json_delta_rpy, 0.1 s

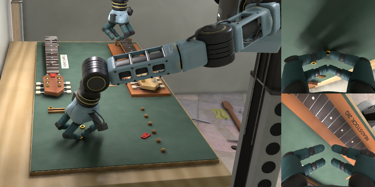R 474 -265 102, 0 0 -100, -78 63 0, 13, tips 19 -15 109, 19 15 109, -19 14 109, -19 -14 109. L 620 374 18, 22 -30 -93, 80 60 0, 4, tips 19 10 109, 19 -11 109, -19 -7 108, -19 6 108. Base. Camera 580 1346 574, -12 -91 -40, -99 10 7

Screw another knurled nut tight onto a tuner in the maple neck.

{"left": {"position": {"x": -4.8, "y": -5.6, "z": 8.4}, "rotation": {"roll": 0.1, "pitch": 0.2, "yaw": 0.5}, "grip": 0.00}}
